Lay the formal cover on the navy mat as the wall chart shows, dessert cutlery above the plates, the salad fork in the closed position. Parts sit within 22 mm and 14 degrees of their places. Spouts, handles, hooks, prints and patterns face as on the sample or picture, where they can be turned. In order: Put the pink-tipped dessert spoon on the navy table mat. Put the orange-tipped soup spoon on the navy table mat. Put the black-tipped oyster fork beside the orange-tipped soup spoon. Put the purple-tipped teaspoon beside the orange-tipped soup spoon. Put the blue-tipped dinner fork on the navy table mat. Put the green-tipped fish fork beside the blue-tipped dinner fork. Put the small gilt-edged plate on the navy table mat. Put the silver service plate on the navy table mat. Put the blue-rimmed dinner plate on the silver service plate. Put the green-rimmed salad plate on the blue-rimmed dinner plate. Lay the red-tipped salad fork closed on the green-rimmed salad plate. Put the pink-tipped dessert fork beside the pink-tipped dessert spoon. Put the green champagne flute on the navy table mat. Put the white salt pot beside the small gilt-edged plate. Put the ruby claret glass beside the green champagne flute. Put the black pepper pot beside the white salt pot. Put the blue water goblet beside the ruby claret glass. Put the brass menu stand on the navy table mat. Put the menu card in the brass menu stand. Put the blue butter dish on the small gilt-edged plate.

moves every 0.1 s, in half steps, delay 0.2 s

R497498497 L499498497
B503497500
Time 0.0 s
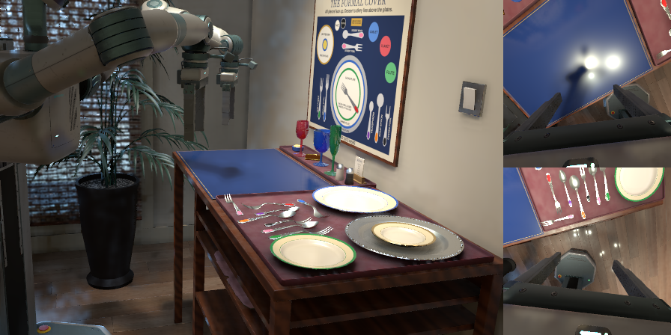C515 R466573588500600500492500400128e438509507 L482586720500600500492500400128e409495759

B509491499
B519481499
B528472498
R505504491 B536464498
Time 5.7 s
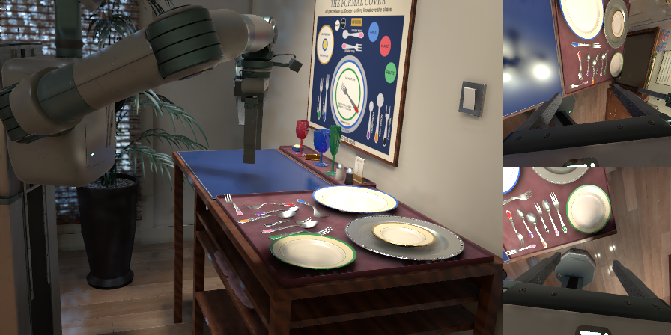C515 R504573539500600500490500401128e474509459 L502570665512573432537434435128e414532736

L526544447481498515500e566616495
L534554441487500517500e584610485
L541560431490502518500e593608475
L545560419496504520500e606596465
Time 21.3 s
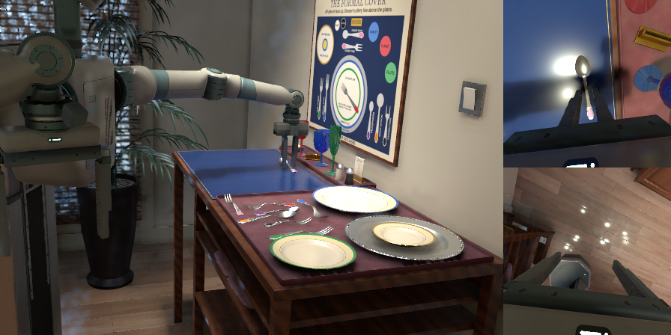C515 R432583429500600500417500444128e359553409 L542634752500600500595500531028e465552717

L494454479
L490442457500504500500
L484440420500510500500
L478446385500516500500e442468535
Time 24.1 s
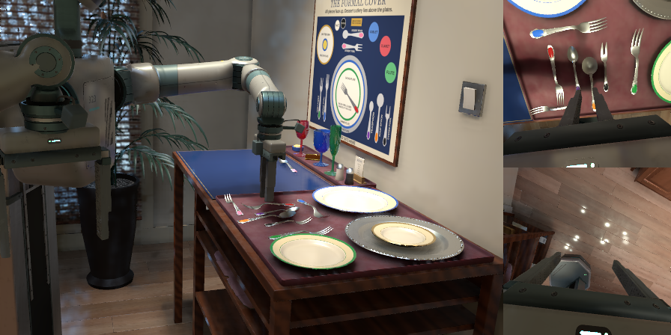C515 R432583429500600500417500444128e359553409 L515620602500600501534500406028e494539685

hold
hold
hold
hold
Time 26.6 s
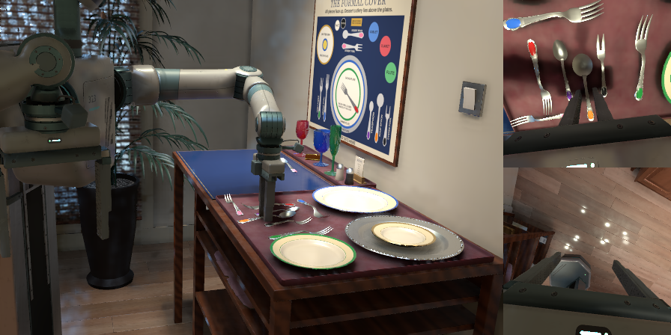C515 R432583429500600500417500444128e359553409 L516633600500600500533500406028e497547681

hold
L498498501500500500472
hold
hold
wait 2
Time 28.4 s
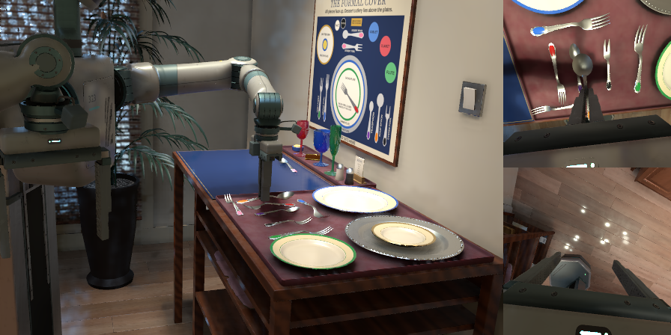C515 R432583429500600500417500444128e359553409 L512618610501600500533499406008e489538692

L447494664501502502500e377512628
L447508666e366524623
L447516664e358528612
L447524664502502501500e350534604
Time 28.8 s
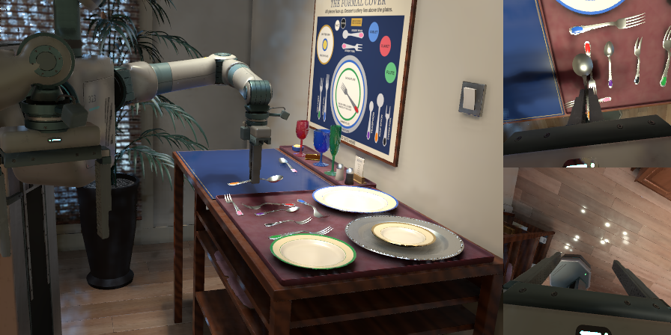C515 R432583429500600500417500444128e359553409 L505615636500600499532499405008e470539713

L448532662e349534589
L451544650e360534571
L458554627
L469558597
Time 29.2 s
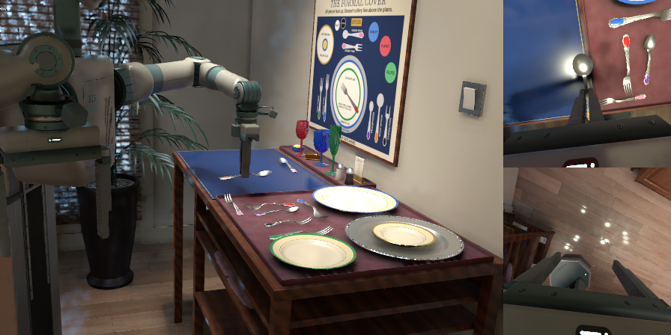C515 R432583429500600500417500444128e359553409 L497620661500600499531499405008e446544729

L479560563
L488554534
L494542515
L496528505
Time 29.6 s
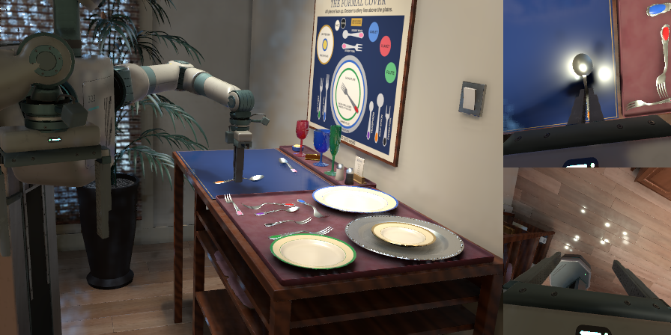C515 R432583429500600500417500444128e359553409 L493630674500600500531500405008e435548733

hold
hold
hold
hold
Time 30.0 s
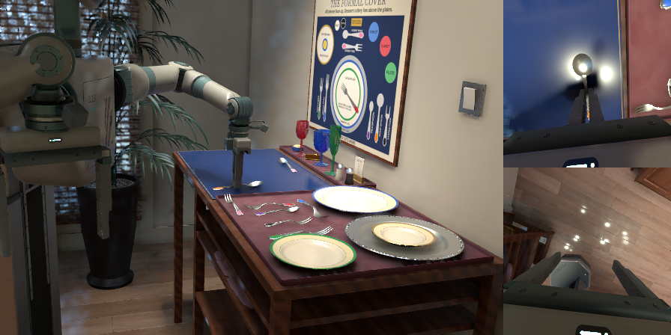C515 R432583429500600500417500444128e359553409 L493634674500600500531500405008e434549733

hold
hold
L500498500
L501498498
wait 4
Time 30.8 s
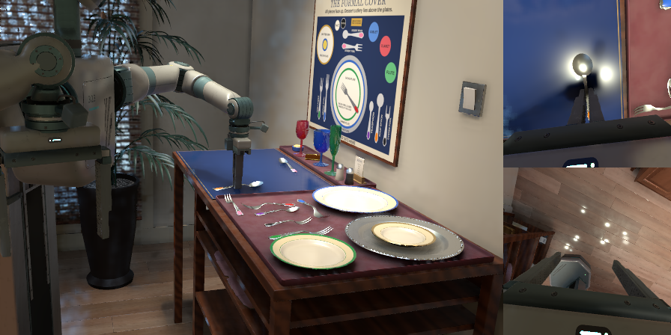C515 R432583429500600500417500444128e359553409 L493634674500600500531500405008e435549733

L498498501500500500520
hold
hold
hold
hold
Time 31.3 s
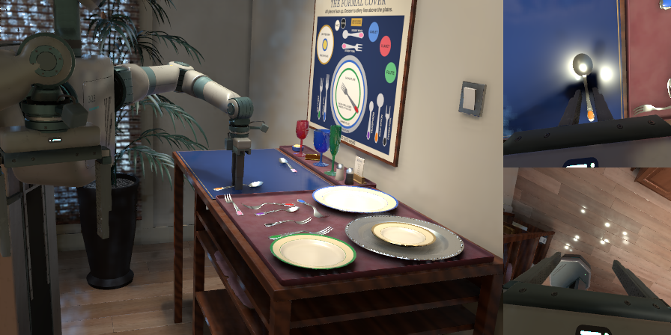C515 R432583429500600500417500444128e359553409 L493634674500600500531500405028e435549733

hold
L498492499
L498478499
L503460490
L510440472
L526430441
L543434402e605466456
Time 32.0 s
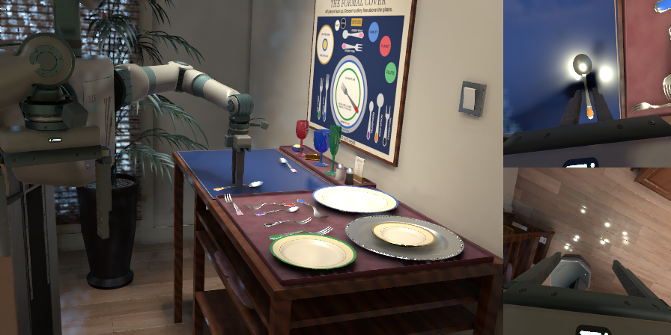C515 R432583429500600500417500444128e359553409 L494629673500600500531500405028e435548733

L557444371e638460434
L565460350
L568470341500498500500
L569478337
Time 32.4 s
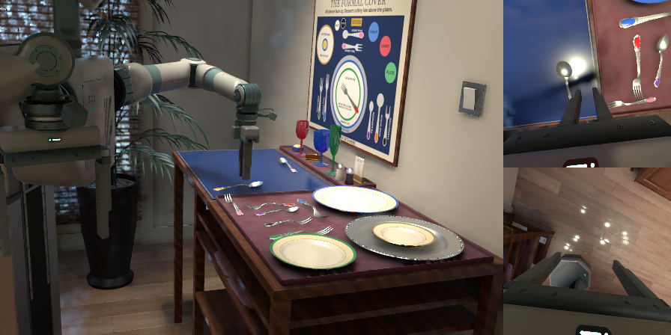C515 R432583429500600500417500444128e359553409 L502620655500600501531501405028e454542724

L569486337e644476378
L569490337e635480367
L572496336e625484358
L570500335498498499500e611490356
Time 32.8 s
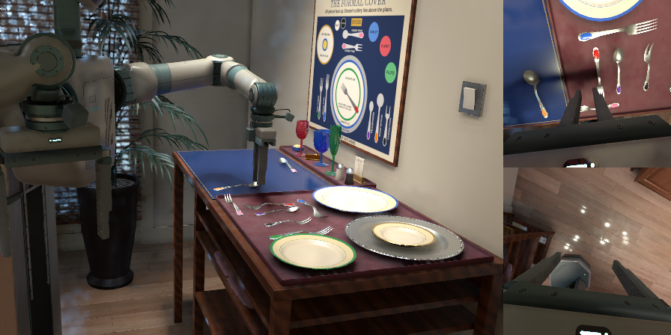C515 R432583429500600500417500444128e359553409 L513617629499600501532501405028e478538705

L568506341
L563514352
L552522380
L537528417
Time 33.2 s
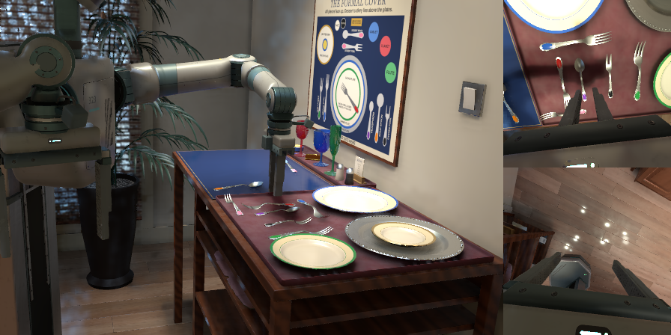C515 R432583429500600500417500444128e359554409 L524618604499600501533501406028e495537682

L520524452
L508516479
L502506492
hold
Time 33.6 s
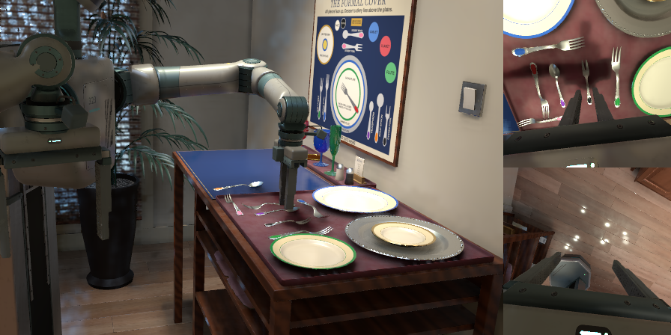C515 R432583429500600500417500444128e359554409 L529622593499600501533501406028e501540671

hold
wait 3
L499498504
L498498506
hold
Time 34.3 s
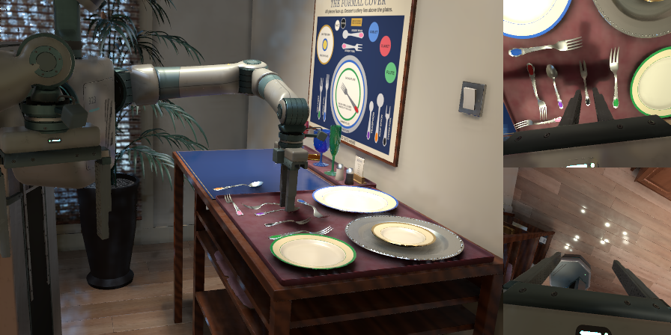C515 R432583429500600500417500444128e359554409 L529622592500600500533500406028e501540671

hold
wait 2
L501508504
L502520507
L502536509500502500500
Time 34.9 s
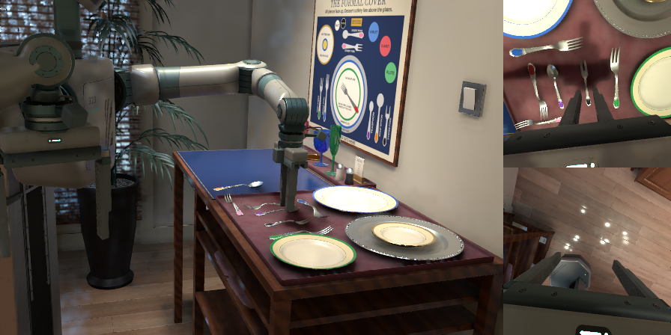C515 R432583429500600500417500444128e359554409 L529622593500600500533500406028e501540671

L502546509
L500546506
L499540504
L499532502e504516495
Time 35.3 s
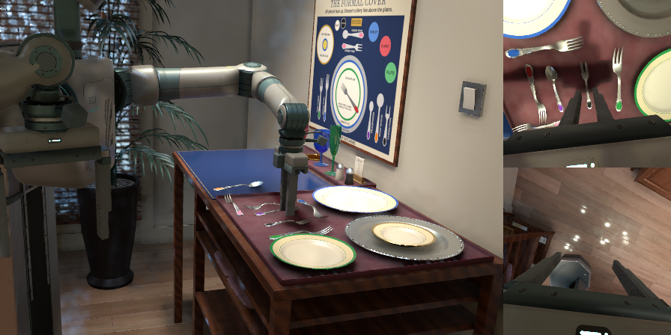C515 R432583429500600500417500444128e359554409 L530627593499600500532501405028e501543672

Re502494501 L498522501e499508496
hold
L498506501
hold
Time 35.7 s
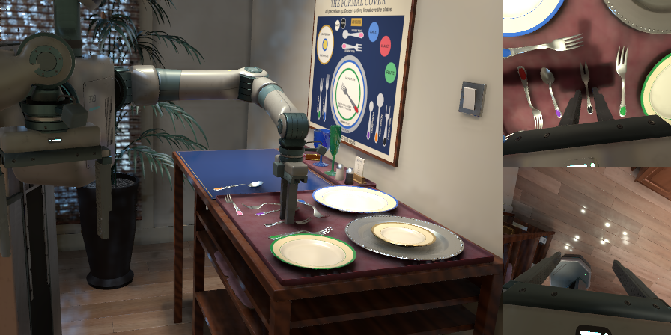C515 R432583429500600500417500444128e358553409 L530633594499600500532501405028e501546671

hold
hold
L499498502498500499472
hold
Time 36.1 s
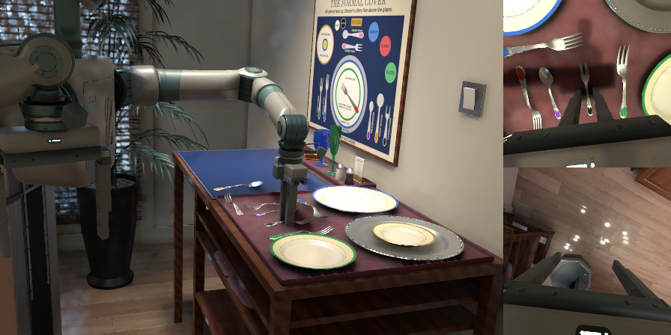C515 R432583429500600500417500444128e359553409 L530633594500600500532500405028e501546671

hold
hold
hold
hold
hold
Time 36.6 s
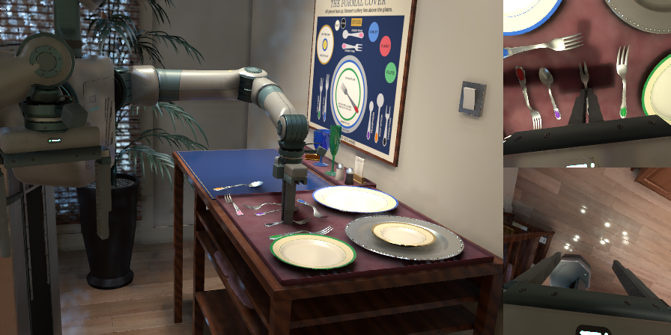C515 R432583429500600500417500444128e359553409 L530633594500600500532500405006e501546672

hold
L498496501
L497484503
L496468507
L486446525
L471432550
L449434589
L430446623e431468619
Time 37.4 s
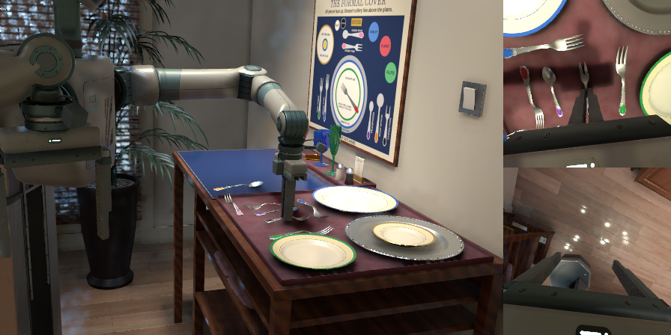C515 R432583429500600500417500444128e359553409 L529628595500600500532500405006e499543675

L417464647e412478637
L410478657502502501500e398488639
L407492660e383500641
L407500660
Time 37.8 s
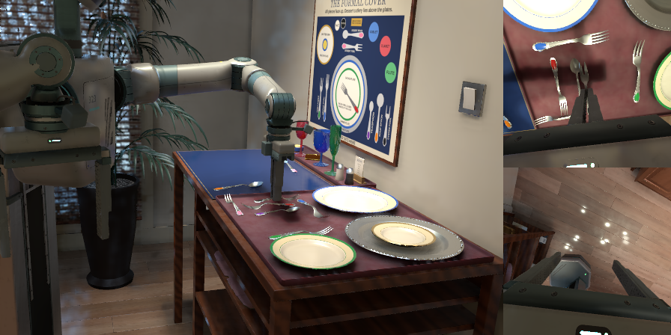C515 R432583429500600500417500444128e359553409 L519620614501600499532499405006e486539696

L407508660
L408518656
L416532644
L428546625
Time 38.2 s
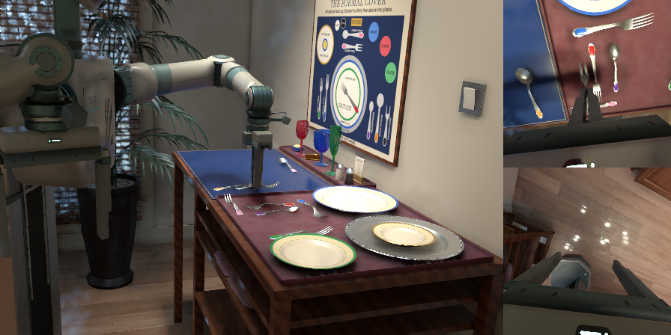C515 R432583429500600500417500444128e359554409 L507620636501600500531499405006e471540712

L447556589
L467558555
L481550528e479512508
L492538512
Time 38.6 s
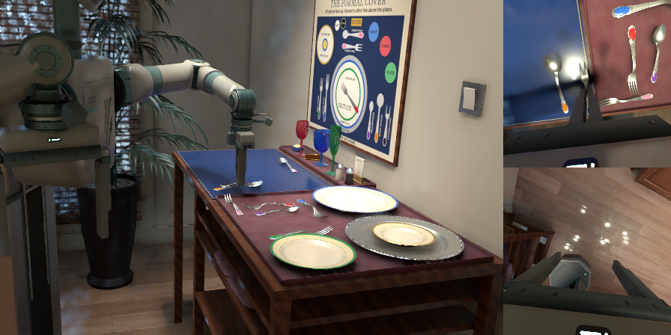C515 R432583429500600500417500444128e359554409 L494627658500600500531500405006e447547728

L496524505
L498512501
hold
hold
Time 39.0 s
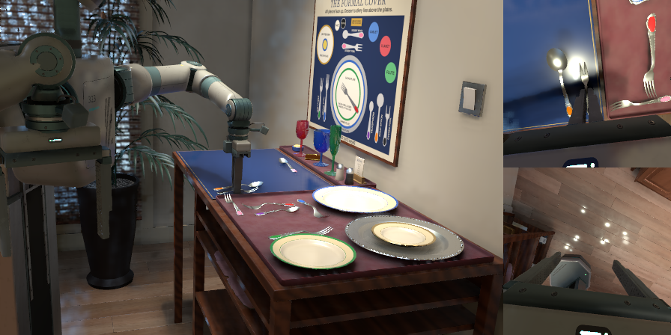C515 R432583429500600500417500444128e359553409 L493633660500600500531500405006e446548728

hold
hold
hold
L499500498
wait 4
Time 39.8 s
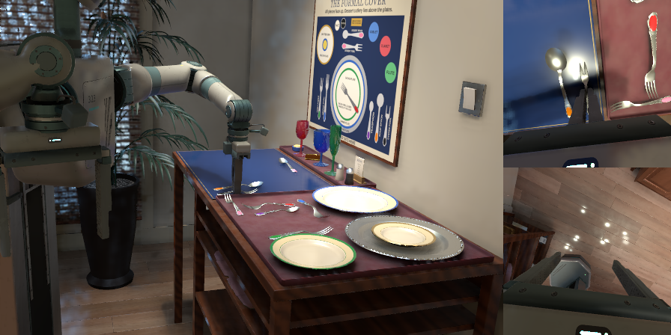C515 R432583429500600500417500444128e359553409 L493634659500600500531500405006e447548728

L500500500500500500522
hold
hold
hold
L498498501
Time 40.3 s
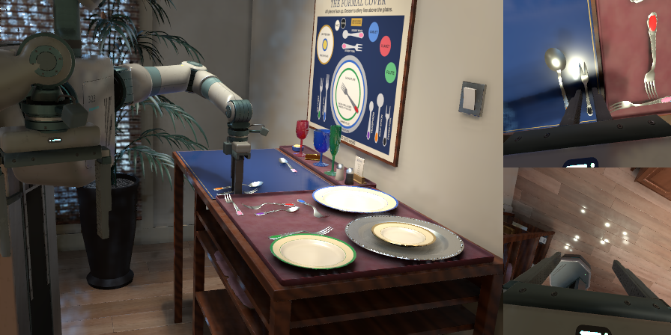C515 R432583429500600500417500444128e359553409 L493634659500600500531500405028e447548728

hold
L498492501
L498480501
L502460494
L509436484
L527426458
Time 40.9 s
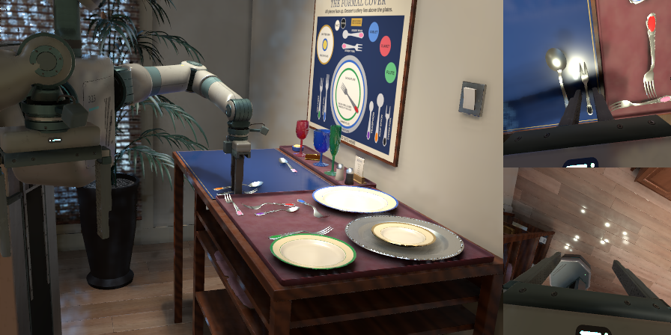C515 R432583429500600500417500444128e359553409 L493631659500600500531500405028e447547728

L549426425
L569440393e622460426
L582454372500498500500e638460405
L588470363e641466389
